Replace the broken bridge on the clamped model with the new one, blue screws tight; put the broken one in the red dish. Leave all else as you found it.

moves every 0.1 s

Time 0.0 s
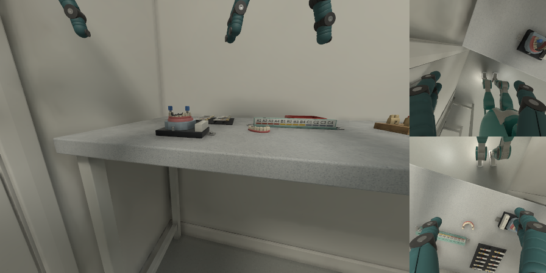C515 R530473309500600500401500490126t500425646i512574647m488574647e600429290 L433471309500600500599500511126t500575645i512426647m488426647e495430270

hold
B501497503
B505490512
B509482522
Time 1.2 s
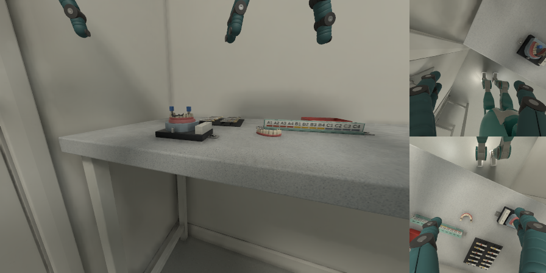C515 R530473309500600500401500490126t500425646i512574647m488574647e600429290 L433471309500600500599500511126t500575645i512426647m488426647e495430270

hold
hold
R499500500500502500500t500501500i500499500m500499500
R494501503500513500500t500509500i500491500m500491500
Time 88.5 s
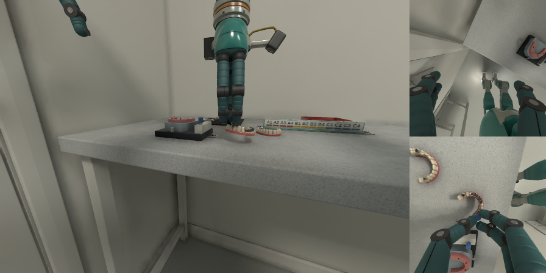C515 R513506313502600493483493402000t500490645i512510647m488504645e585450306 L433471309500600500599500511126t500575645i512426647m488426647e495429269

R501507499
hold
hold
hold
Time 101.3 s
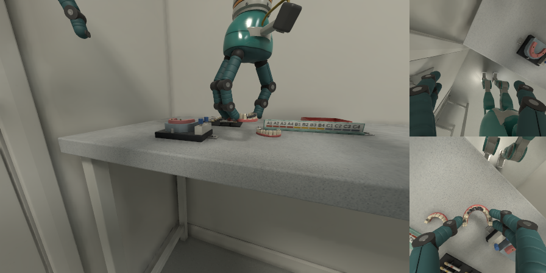C515 R521501315500600500408500460048t500465645i512528647m488533647e593445301 L433472309500600500599500511126t500575645i512426647m488426647e495430269

R513466508
R526480516500502499500e517492488
R539492525500503499500e524498485
R547499530500503500500e529505483
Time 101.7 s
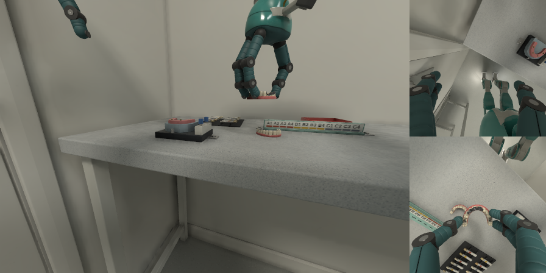C515 R533494323500600500407500462048t500465645i512528647m488533647e600442296 L433472309500600500599500511126t500575645i512426647m488426647e495430269

R552501532500504500500e527506483
R553501533500506499500e523505484
R553502533500507499500e519505486
R553502533500507499500e515504488
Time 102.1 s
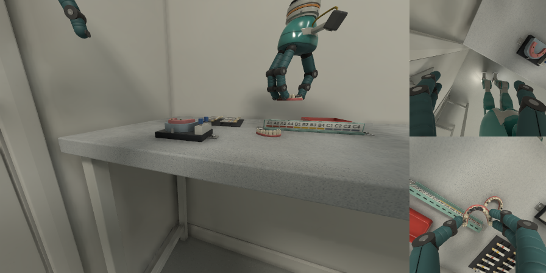C515 R556494337500600499404500471048t500465645i512528647m488533647e610445289 L433472309500600500599500511126t500575645i512426647m488426647e495430269

R553501533500508499500
R553501533501508499500
R553501533501508500500
R553502532500507500500
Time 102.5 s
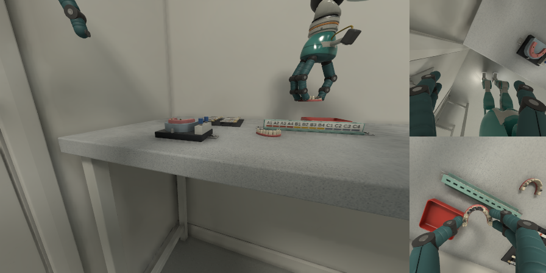C515 R580494352499600499402499483048t500465645i512528647m488533647e614447287 L433472309500600500599500511126t500575645i512426647m488426647e495430269

R551502532500506499500
R545503529501504499500
R537504523501503499500e491502510
R524506515500502499500e492500506
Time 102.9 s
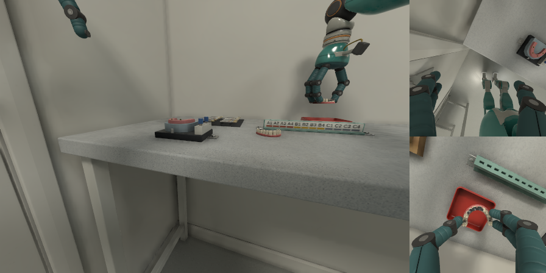C515 R599496363500600499401500489048t500465645i512528647m488533647e611449290 L433472309500600500599500511126t500575645i512426647m488426647e495430269

R513507509e495503505
R505505505501501500500
hold
hold
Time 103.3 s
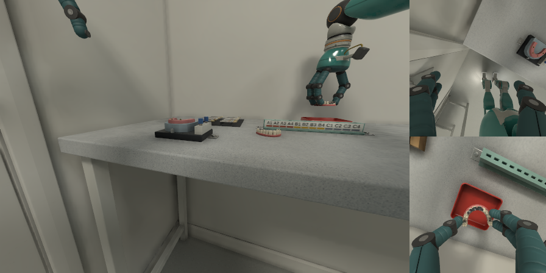C515 R601497364499600500401499490048t500465645i512528647m488533647e610450292 L433472309500600500599500511126t500575645i512426647m488426647e495430269

R500500499500500499500
hold
R500500500
hold
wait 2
